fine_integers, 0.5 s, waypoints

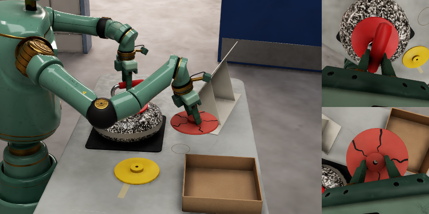R 581 -365 217, 35 7 -93, 15 -99 -2, 45. L 417 -37 205, 0 -1 -100, 16 -99 0, 28. Base. Camera 74 -1718 990, 25 86 -46, 96 -27 1
58070,-36476,21733,-30380,-2250,-5650,4515,41672,-3717,20473,31266,2509,-55,2763,0,0,0

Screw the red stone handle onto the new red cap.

58039,-36473,21799,-30378,-2251,-5662,3521,41556,-3626,19933,31376,-30,-49,0,4,-16,0
